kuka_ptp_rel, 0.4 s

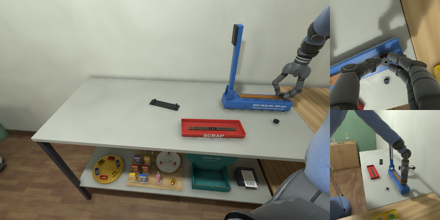R joints -25 139 -45 91 -9 41 -96, 501 -928 101, 1 0 -100, -84 -54 -1, 14, tips 0 -20 176, 15 16 178, -15 19 178. Torso joints 565. Camera 131 -44 590, 69 -32 -65, -42 -91 0

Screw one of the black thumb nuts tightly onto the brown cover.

PTP_REL {A1 5.28, A2 -5.06, A3 5.47, A4 -0.84, A5 -14.50, A6 -1.68, A7 38.68}
GRIP(0.3)
SET_thumb({thumb_x 0.0, thumb_y 3.1, thumb_z -1.0})
SET_index({index_x 0.0, index_y -3.2, index_z -1.2})
SET_middle({middle_x 0.0, middle_y -3.2, middle_z -0.7})
SET_torso({t1 1.4})
